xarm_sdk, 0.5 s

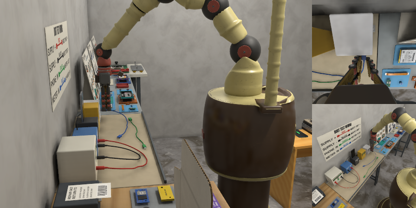R 664 -196 61, -1 1 -100, 16 -99 -1, 15. Base. Camera 400 1433 538, 1 -96 -27, -100 -1 -1
arm.set_servo_cartesian([663.9, -196.4, 61.2, -179.5, 0.3, 9.3])
arm.set_gripper_position(96)
base.move(0.0, 0.0, 0.0)

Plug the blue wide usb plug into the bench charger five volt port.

arm.set_servo_cartesian([677.1, -195.3, 63.7, -179.7, -1.1, 9.3])
arm.set_gripper_position(1)
base.move(0.2, 0.0, 0.0)
